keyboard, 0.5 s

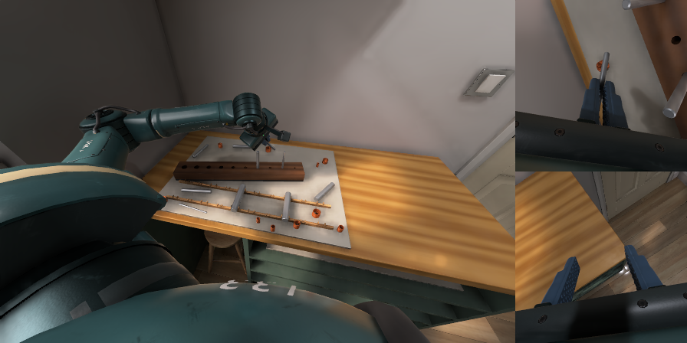R 540 185 81, 37 77 52, 82 -1 -57, 60. L 27 313 506, 23 75 62, -64 60 -49, 6. Base. Head 35 42. Camera 418, 0 67 74, 100 0 0

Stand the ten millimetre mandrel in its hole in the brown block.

L> d14 r9 s72 i16 e19 j34 x6
